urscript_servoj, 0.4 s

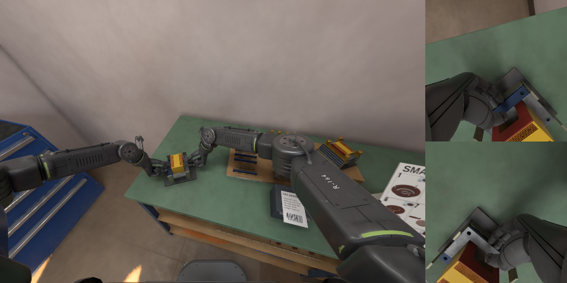R joints 76 5 -102 57 112 -55 116, 536 115 904, -24 88 -42, 11 -41 -91, 15, tips 12 26 105, 20 53 106, 5 53 105, -9 34 55, -18 33 50. L joints 79 59 -108 95 101 -45 133, 510 217 903, 23 -85 -48, 12 -46 88, 15, tips 13 -26 104, 20 -53 105, 5 -53 105, -8 -34 55, -18 -33 50. Torso joints 790. Base. Head 0 46. Camera 135 2 1462, 69 0 -72, 0 -100 0
servoj([1.3183, 0.0883, -1.7889, 0.9884, 1.9470, -0.9624, 2.0330]) # right
rq_move(209) # right
set_thumb([0.012, 0.026, 0.105]) # right
set_index([0.020, 0.053, 0.106]) # right
set_middle([0.005, 0.053, 0.105]) # right
set_ring([-0.009, 0.034, 0.055]) # right
set_little([-0.018, 0.033, 0.050]) # right
servoj([1.3820, 1.0301, -1.8814, 1.6646, 1.7576, -0.7842, 2.3174]) # left
rq_move(209) # left
set_thumb([0.013, -0.026, 0.104]) # left
set_index([0.020, -0.053, 0.105]) # left
set_middle([0.005, -0.053, 0.105]) # left
set_ring([-0.008, -0.034, 0.055]) # left
set_little([-0.018, -0.033, 0.050]) # left
set_torso([0.790])
set_base([0.000, 0.000, 0.0000])
set_head([0.0000, 0.7999])

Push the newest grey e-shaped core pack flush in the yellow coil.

servoj([1.3908, 0.1691, -1.8004, 1.0763, 1.9263, -1.0207, 2.0642]) # right
rq_move(210) # right
set_index([0.020, 0.053, 0.105]) # right
set_middle([0.006, 0.053, 0.105]) # right
servoj([1.4441, 1.1133, -1.8855, 1.7083, 1.7525, -0.8689, 2.3015]) # left
set_thumb([0.013, -0.026, 0.105]) # left
set_little([-0.017, -0.033, 0.050]) # left
set_base([0.000, 0.000, -0.0004])
set_head([0.0020, 0.7993])
